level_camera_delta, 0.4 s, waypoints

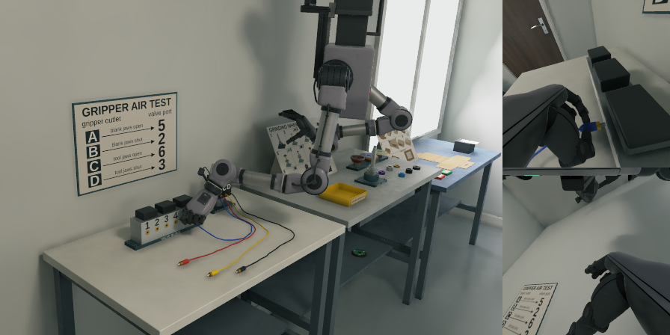R 167 441 1968, -92 17 -36, -24 -96 16, 96, tips 15 -12 123, 26 105 124, 5 106 125, -16 106 122, -40 102 103. L -181 703 1546, -25 94 24, 49 -8 87, 2, tips 15 -33 108, 22 -56 110, 5 -45 63, -12 -42 56, -28 -40 51. Base. Camera 746, 1 30 95, 100 -5 0

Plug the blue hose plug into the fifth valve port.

R500500500t500500500i500500500m500500500r500500500 L496499505500500500498t505479489i499519486m500500501r500500501l500500501 B500500500
